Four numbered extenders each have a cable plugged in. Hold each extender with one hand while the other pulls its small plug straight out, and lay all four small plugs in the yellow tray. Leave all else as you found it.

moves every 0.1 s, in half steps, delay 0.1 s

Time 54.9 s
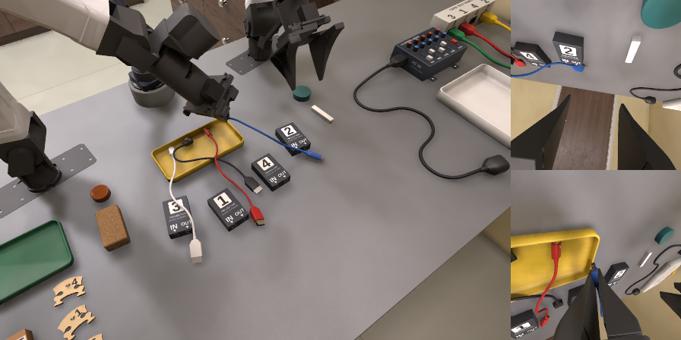C554 R485623369560580506550457575007 L528611380534570437588501548063

hold
R496512500
hold
hold
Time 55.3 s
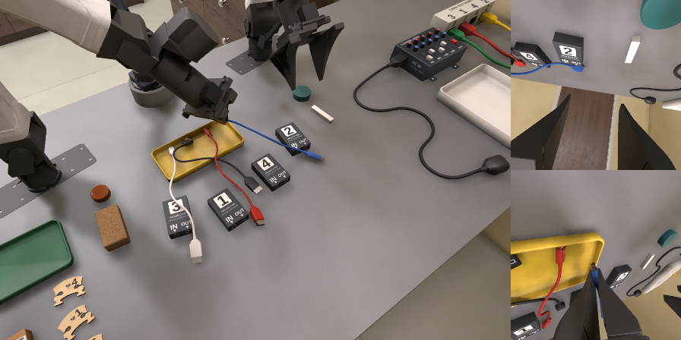C554 R484623369560580506550457575007 L528611380534570436588501548063

R502512499500498500500
R504516500501498497500
R501526497
R494532494500498500500
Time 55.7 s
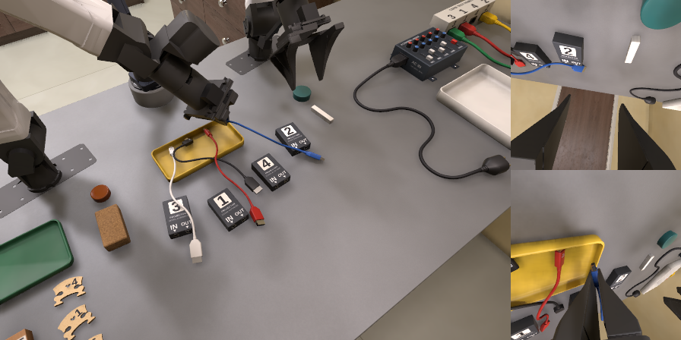C554 R485625369561579507549456575007 L528611380534570437588501548063

R489532492499498503500
R489526492500500504514
R494516497499500503500
R500506504
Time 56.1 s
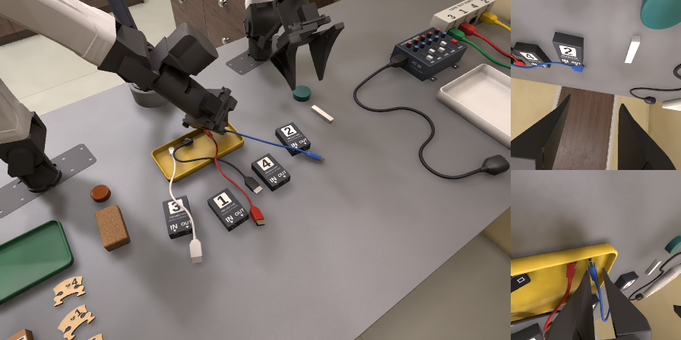C554 R484629368560580507549457576021 L528611380534570437588501548063

R502502508
R504500507
R500490504499500503500
R494478497
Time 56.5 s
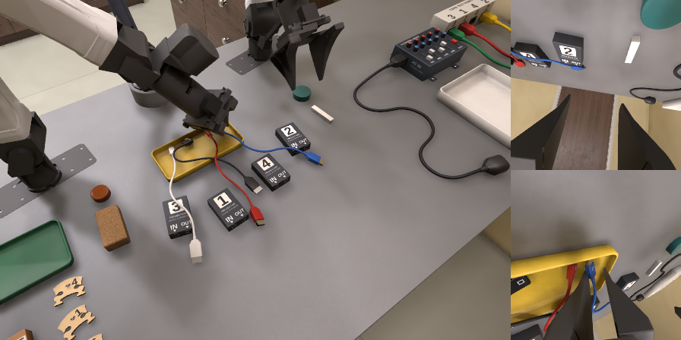C554 R483629369558581507550458576021 L528611380534570437588501548063

R484462491500498504500
R475442484499498503539
R472424474500498500500
R469418467503498496500
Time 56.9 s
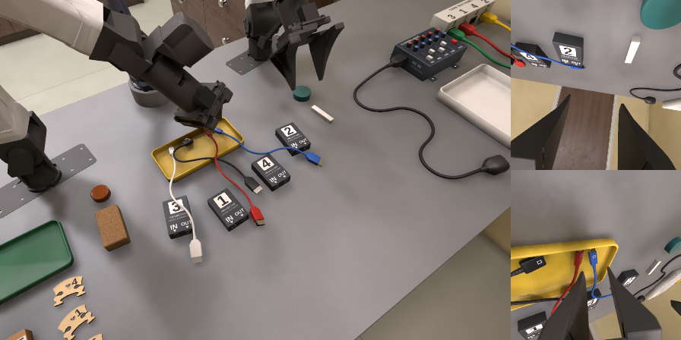C554 R478621366556583507550460577052 L528611380534570437588501548063

R470432469502500495500
R474450473502500495500
R482464478502502495500
R491472482502502495500
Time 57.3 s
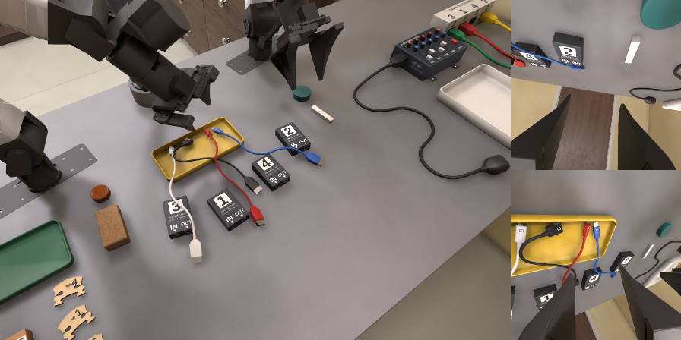C554 R473610360559580507549457576060 L528611380534570437588501548063

R497482490
R497492495
hold
hold
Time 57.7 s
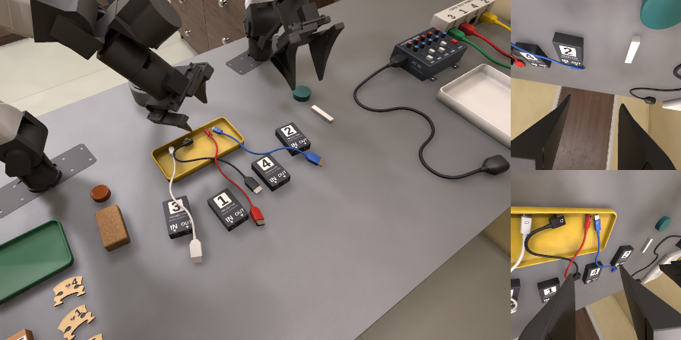C554 R473609359559580507549457576060 L528611380534570437588501548063

hold
hold
hold
hold
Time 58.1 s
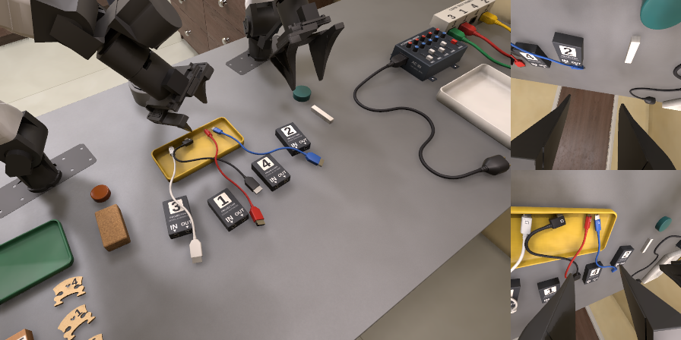C554 R473609359559580507549457576060 L528611380534570437588501548063

hold
hold
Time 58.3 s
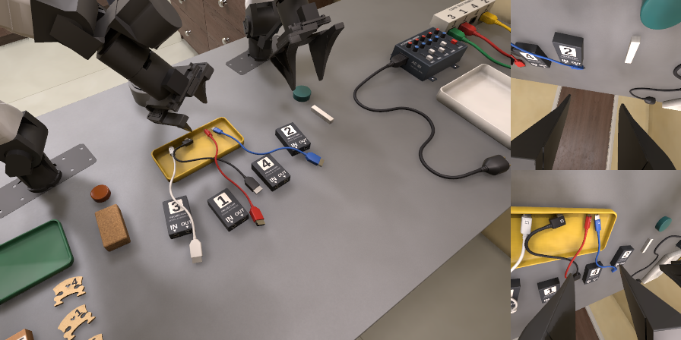C554 R473609359559580507549457576060 L528611380534570437588501548063

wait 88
L499504507
hold
hold
hold
hold
hold
hold
hold
hold
hold
hold
hold
hold
hold
hold
hold
hold
hold
hold
hold
hold
hold
hold
hold
hold
hold
hold
hold
hold
hold
hold
hold
hold
hold
hold
hold
hold
hold
hold
hold
hold
hold
hold
hold
hold
hold
hold
hold
hold
hold
hold
hold
hold
hold
hold
hold
done
